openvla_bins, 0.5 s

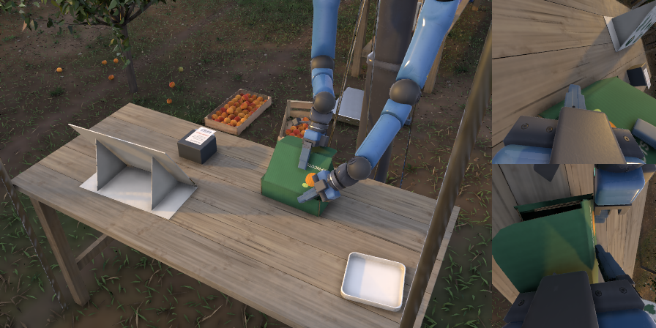R 218 1 1601, -22 95 23, -49 9 -87, 80. L 192 119 1540, -74 47 48, -34 -88 33, 0. Base. Camera 1120, -3 -79 -61

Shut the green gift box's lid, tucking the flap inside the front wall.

118 136 115 129 128 128 162 128 128 128 128 128 128 0 128 128 128
